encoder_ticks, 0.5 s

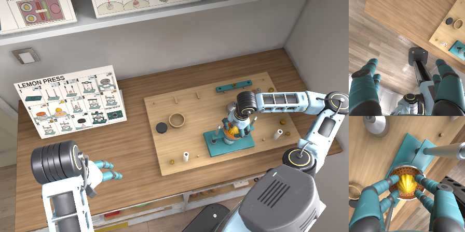R joints 65 89 -68 136 -92 89 46, 334 -306 1012, 0 0 -100, -100 -2 0, 30, tips 19 -23 130, 19 23 131, -19 24 131, -19 -24 131. L joints 160 35 -129 73 -42 115 -61, 412 261 1386, 0 0 -100, 0 -100 0, 112, tips 19 66 131, 19 -66 131, -19 -66 131, -19 66 131. Torso joints 756. Base. Camera 173 210 2047, 33 -32 -89, -69 -72 0
2791,3056,1279,3592,1001,3059,2570,30,19,-23,130,19,23,131,-19,24,131,-19,-24,131,3869,2449,583,2883,1572,3354,1359,112,19,66,131,19,-66,131,-19,-66,131,-19,66,131,756,0,0,2048

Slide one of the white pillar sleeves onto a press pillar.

2924,2925,1417,3531,1182,3260,2666,33,19,-25,130,19,25,131,-19,24,131,-19,-25,131,3868,2448,583,2881,1571,3354,1358,112,19,66,131,19,-66,131,-19,-66,131,-19,66,131,756,0,0,2048
